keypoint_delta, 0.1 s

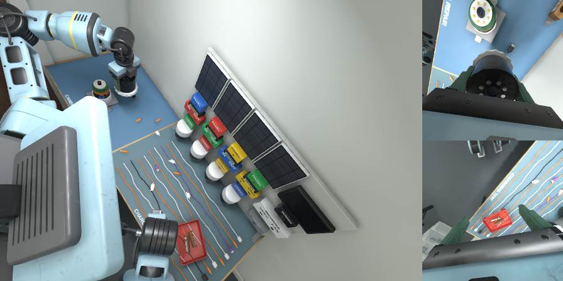R 45 691 14, 0 100 0, -2 0 100, 110. L -137 745 620, 1 100 1, 60 -2 80, 76. Base. Camera 940, 28 84 45, 95 -32 0

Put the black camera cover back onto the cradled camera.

R500500500 L448496511491500490506500511 B500500500
